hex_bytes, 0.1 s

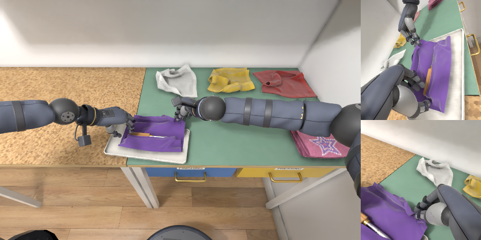R -9 537 432, -41 91 0, -8 -3 100, 0, tips 14 44 125, 22 54 127, 4 53 127, -13 47 122, -27 49 109. L -209 543 367, 5 99 9, -86 9 -50, 29, tips 15 -25 124, 21 -68 126, 4 -69 125, -12 -69 122, -28 -71 109. Base. Head 5 52. Camera 1401, 0 79 62, 100 0 0

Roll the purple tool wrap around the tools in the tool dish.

800800800800800800FFF8008008008008008008008008008008008008008008008127E47FE7CB7E773BB43800800800800800800800800800800800800800800800800800800800800
